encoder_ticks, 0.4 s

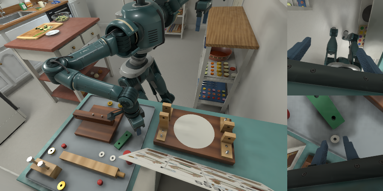R joints 87 106 -102 121 -97 78 -45, 271 -469 43, 0 0 -100, -88 48 0, 37. L joints 125 49 -91 124 -57 98 -103, 313 163 286, 0 0 -100, 0 -100 0, 110. Torso joints 413. Base. Camera 544 -719 613, -45 55 -70, 83 55 -10
3042,3250,893,3429,947,2932,1533,37,3467,2600,1013,3456,1402,3159,880,110,413,0,0,2048

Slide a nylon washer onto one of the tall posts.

3051,3237,828,3414,914,2879,1534,37,3467,2600,1013,3456,1402,3159,880,110,413,0,0,2048
